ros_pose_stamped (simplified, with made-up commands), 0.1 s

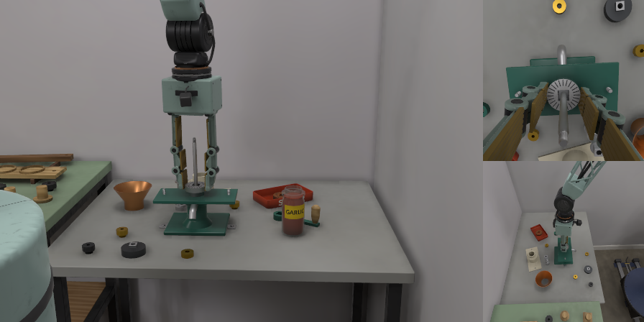R 444 -684 124, 0 0 -100, 83 56 0, 52. Base. Camera -550 45 512, 72 -64 -27, -66 -75 -1
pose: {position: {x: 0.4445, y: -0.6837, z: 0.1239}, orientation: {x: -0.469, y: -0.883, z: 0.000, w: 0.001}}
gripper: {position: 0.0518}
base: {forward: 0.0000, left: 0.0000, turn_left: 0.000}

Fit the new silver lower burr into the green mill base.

pose: {position: {x: 0.4445, y: -0.6838, z: 0.1221}, orientation: {x: -0.469, y: -0.883, z: 0.000, w: 0.000}}
gripper: {position: 0.0424}
